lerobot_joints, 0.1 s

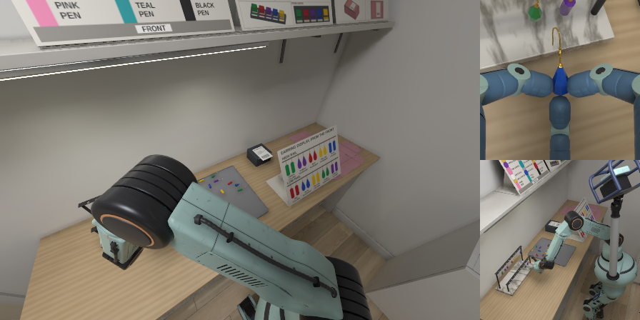R joints -45 45 102 -83 47 -112, 494 284 72, 64 -30 -71, -60 -77 -21, 12, tips 0 -15 132, 13 7 132, -11 6 131. Torso joints 284. Base. Camera 42 167 739, 61 -38 -70, -53 -85 0
{"j1.pos": -44.7, "j2.pos": 45.4, "j3.pos": 101.8, "j4.pos": -83.2, "j5.pos": 46.8, "j6.pos": -112.3, "grip.pos": 8, "thumb_x.pos": 0.0, "thumb_y.pos": -14.7, "thumb_z.pos": 132.4, "index_x.pos": 12.8, "index_y.pos": 7.5, "index_z.pos": 132.3, "middle_x.pos": -10.7, "middle_y.pos": 6.1, "middle_z.pos": 130.7, "t1.pos": 284.4, "forward.pos": 0.0, "left.pos": 0.0, "turn_left.pos": 0.0}

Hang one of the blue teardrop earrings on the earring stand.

{"j1.pos": -48.6, "j2.pos": 49.3, "j3.pos": 99.8, "j4.pos": -99.5, "j5.pos": 51.0, "j6.pos": -103.8, "grip.pos": 6, "thumb_x.pos": 0.0, "thumb_y.pos": -12.9, "thumb_z.pos": 131.3, "index_x.pos": 11.1, "index_y.pos": 5.5, "index_z.pos": 131.2, "middle_x.pos": -10.6, "middle_y.pos": 5.9, "middle_z.pos": 130.5, "t1.pos": 284.4, "forward.pos": 0.1, "left.pos": 0.0, "turn_left.pos": 0.0}
